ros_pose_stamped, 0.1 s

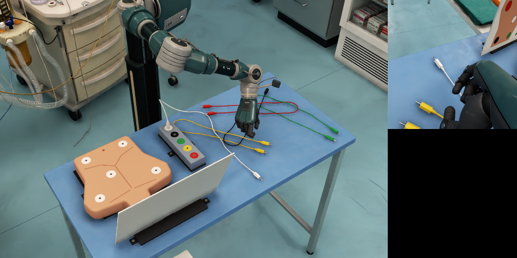R 615 -106 95, 22 13 -97, 33 -94 -5, 11, tips 18 28 107, 18 65 107, 6 44 74, -10 40 66, -22 39 59. Base. Camera 1288 -1212 1340, -48 54 -69, 76 66 -1
pose: {position: {x: 0.6145, y: -0.1055, z: 0.0948}, orientation: {x: -0.978, y: -0.164, z: -0.118, w: 0.046}}
gripper: {position: 0.0114}
thumb: {thumb_x: 0.0175, thumb_y: 0.0280, thumb_z: 0.1066}
index: {index_x: 0.0180, index_y: 0.0650, index_z: 0.1073}
middle: {middle_x: 0.0064, middle_y: 0.0437, middle_z: 0.0740}
ring: {ring_x: -0.0098, ring_y: 0.0398, ring_z: 0.0663}
little: {little_x: -0.0216, little_y: 0.0395, little_z: 0.0593}
base: {forward: 0.0000, left: 0.0000, turn_left: 0.000}

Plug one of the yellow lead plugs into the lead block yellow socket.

pose: {position: {x: 0.6295, y: -0.0968, z: 0.0460}, orientation: {x: -0.978, y: -0.118, z: -0.167, w: 0.046}}
gripper: {position: 0.0119}
thumb: {thumb_x: 0.0171, thumb_y: 0.0273, thumb_z: 0.1063}
index: {index_x: 0.0180, index_y: 0.0645, index_z: 0.1073}
middle: {middle_x: 0.0064, middle_y: 0.0437, middle_z: 0.0736}
ring: {ring_x: -0.0098, ring_y: 0.0399, ring_z: 0.0657}
little: {little_x: -0.0215, little_y: 0.0395, little_z: 0.0593}
